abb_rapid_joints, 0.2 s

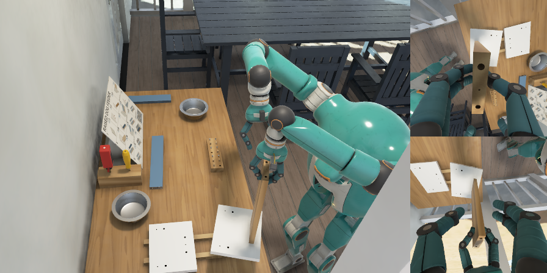R joints 129 69 -84 98 -51 81 83, 435 -105 463, 9 35 -93, -91 41 6, 50, tips 0 -34 145, 12 33 146, -12 33 146. L joints 126 34 -75 66 -69 103 22, 493 4 442, 6 1 -100, 77 -64 5, 11, tips 0 13 145, 12 -15 146, -12 -15 146. Torso joints 474. Base. Camera 1044 514 1283, -39 -62 -68, -86 51 4
T_ROB_R: MoveAbsJ [128.9,69.5,-83.7,97.9,-50.8,81.2,83.3], vmax, fine, tool0;
T_ROB_R: g_MoveTo 50.5;
T_ROB_R: Set_thumb [0.0,-34.4,145.1];
T_ROB_R: Set_index [11.5,33.4,146.4];
T_ROB_R: Set_middle [-11.5,33.0,146.5];
T_ROB_L: MoveAbsJ [125.5,34.3,-75.0,65.5,-69.5,103.3,21.7], vmax, fine, tool0;
T_ROB_L: g_MoveTo 11.3;
T_ROB_L: Set_thumb [0.0,13.4,144.9];
T_ROB_L: Set_index [11.5,-14.9,146.3];
T_ROB_L: Set_middle [-11.5,-15.0,145.5];
Set_torso [473.6];
Set_base [0.0,0.0,0.0];

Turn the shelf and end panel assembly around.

T_ROB_R: MoveAbsJ [129.1,70.3,-83.2,98.9,-50.3,81.2,83.6], vmax, fine, tool0;
T_ROB_R: g_MoveTo 50.3;
T_ROB_R: Set_thumb [0.0,-34.2,145.0];
T_ROB_R: Set_index [11.5,33.0,146.5];
T_ROB_R: Set_middle [-11.5,33.3,146.5];
T_ROB_L: MoveAbsJ [126.2,35.2,-74.5,66.3,-69.8,104.0,19.0], vmax, fine, tool0;
T_ROB_L: g_MoveTo 0.5;
T_ROB_L: Set_thumb [0.0,-21.5,121.9];
T_ROB_L: Set_index [11.5,15.2,130.7];
T_ROB_L: Set_middle [-11.5,12.8,131.9];
Set_base [0.0,-0.1,0.0];
